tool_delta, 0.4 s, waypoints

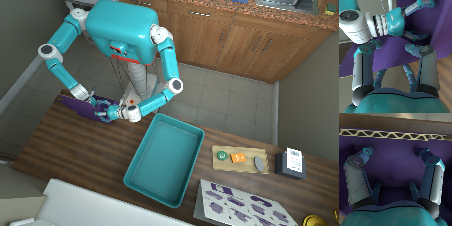R -480 977 469, 2 100 -1, 54 -1 -84, 107, tips 0 -62 123, 57 0 123, 0 58 123, -64 0 123. L -379 841 393, -93 30 21, 37 72 59, 56, tips 0 35 123, 42 0 125, 0 -35 123, -35 0 123. Base. Camera 991, 1 91 41, 100 -1 0

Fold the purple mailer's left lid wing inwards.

R502499514499502500468t500517501i481500500m500480500r523500502 L498497503500499499487t500488500i488500498m500501500r513500500 B500500500
